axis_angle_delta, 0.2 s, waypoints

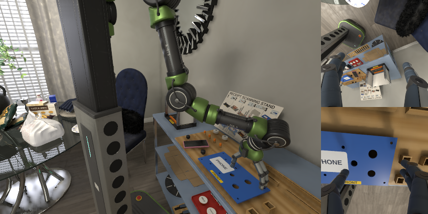R 249 -546 88, 0 -3 -100, -26 -96 3, 118, tips 0 -69 146, 12 67 147, -12 67 147. L 241 561 393, 16 -29 -94, 88 48 0, 126, tips 0 75 145, 12 -74 147, -12 -74 147. Base. Camera -368 -670 582, 65 67 -34, 71 -70 -2

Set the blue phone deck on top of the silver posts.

right position: -1.1 -0.4 -1.7; rotation: 0.21 -0.05 -0.98 9.7; gripper: 11.9; index: 0.0 0.0 0.0; middle: 0.0 0.0 0.0
left position: 0.0 0.0 0.0
